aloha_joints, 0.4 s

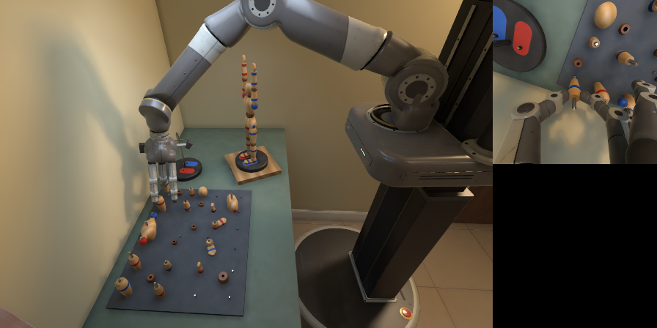R joints 16 61 16 74 -28 43 -116, 766 -59 97, 17 5 -98, -31 95 0, 15, tips 0 -21 175, 30 106 171, 0 17 178, -30 106 171. Torso joints 822. Base. Camera 432 596 692, 4 -77 -63, -100 -2 -4
[0.286, 1.072, 0.287, 1.296, -0.483, 0.756, -2.028, 0.10, 0.000, -0.021, 0.175, 0.030, 0.106, 0.171, 0.000, 0.017, 0.178, -0.030, 0.106, 0.171, 0.822, 0.000, 0.000, 0.000]

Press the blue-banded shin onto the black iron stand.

[0.273, 1.056, 0.279, 1.321, -0.477, 0.742, -1.993, 0.00, 0.000, 0.001, 0.166, 0.030, 0.099, 0.175, 0.000, -0.015, 0.161, -0.030, 0.099, 0.175, 0.822, 0.000, 0.000, 0.000]
